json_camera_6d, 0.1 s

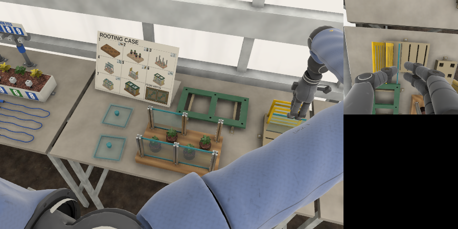R 502 -15 1168, 0 61 79, -24 77 -60, 14, tips 0 -19 176, 15 17 178, -15 18 178. Base. Camera 1111, -1 -61 -79
{"arm": {"position": [0.502, -0.015, 1.168], "rotation": [0.970, 0.191, -0.152, -0.244, 0.765, -0.596], "gripper": 0.014, "thumb": [0.000, -0.019, 0.176], "index": [0.015, 0.017, 0.178], "middle": [-0.015, 0.018, 0.178]}, "base": [0.000, 0.000, 0.000]}

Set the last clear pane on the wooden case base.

{"arm": {"position": [0.502, -0.010, 1.173], "rotation": [0.970, 0.190, -0.155, -0.245, 0.770, -0.589], "gripper": 0.014, "thumb": [0.000, -0.019, 0.176], "index": [0.015, 0.017, 0.178], "middle": [-0.015, 0.018, 0.178]}, "base": [0.000, 0.000, 0.000]}
